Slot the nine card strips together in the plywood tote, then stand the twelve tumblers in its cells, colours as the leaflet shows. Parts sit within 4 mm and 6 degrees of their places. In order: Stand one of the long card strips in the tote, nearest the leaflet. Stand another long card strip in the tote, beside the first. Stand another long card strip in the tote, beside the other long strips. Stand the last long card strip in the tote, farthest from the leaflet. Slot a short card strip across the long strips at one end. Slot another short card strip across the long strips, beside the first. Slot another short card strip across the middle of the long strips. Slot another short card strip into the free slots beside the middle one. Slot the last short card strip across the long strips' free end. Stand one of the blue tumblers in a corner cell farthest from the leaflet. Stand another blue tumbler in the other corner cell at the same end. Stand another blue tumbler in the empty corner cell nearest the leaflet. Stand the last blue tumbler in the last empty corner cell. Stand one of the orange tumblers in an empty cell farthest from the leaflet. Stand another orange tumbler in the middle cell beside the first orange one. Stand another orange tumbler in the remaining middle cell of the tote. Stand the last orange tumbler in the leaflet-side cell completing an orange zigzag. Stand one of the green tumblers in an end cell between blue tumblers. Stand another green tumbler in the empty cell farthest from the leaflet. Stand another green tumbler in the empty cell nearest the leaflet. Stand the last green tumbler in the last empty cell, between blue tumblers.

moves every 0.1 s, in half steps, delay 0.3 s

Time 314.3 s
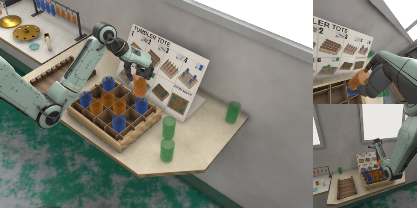C545 R485730522501600500600499508031t519522648i520590650m508553576r486551568e406720461

R496530501
hold
hold
hold
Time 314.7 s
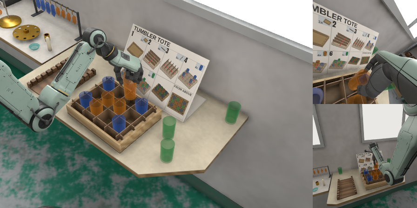C545 R479740525500600500600500506031t519522648i520590650m508553576r486551568e402721458

hold
hold
R500522500
R499544498
R499554498
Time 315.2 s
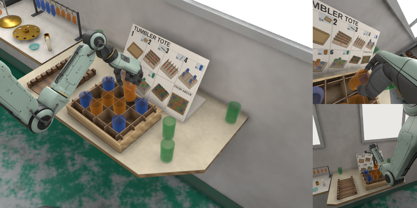C545 R479742525500600500600500507031t519522648i520590650m508553576r486551568e401722457

R502554499
R501550498
R499542498
R499530498
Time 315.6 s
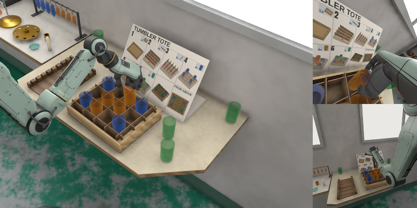C545 R479751525500600500600500507031t519522648i520590650m508553576r486551568e399723454

R499518498
R500508500
hold
R498502501
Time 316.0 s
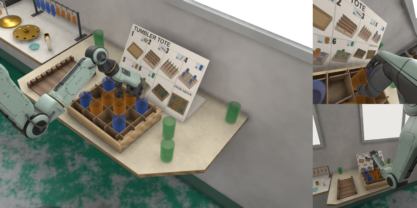C545 R479760524500600500600500507031t519522648i520590650m508553576r486551568e398723452

hold
Rt502509499i501490499m500501500
R500504500t500503500i500497500m500501500
Rt500499500i500501500m500499500
Rm500499500
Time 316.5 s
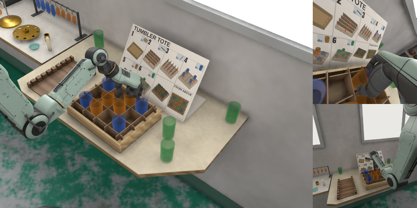C545 R479760524500600500600500507031t519522648i520590650m508553576r486551568e398723452

Rt500499500
R500500500t500499500i500501500
R500492500t500497500i500503500
R503470497t500494500i500507500m500499504r500499503
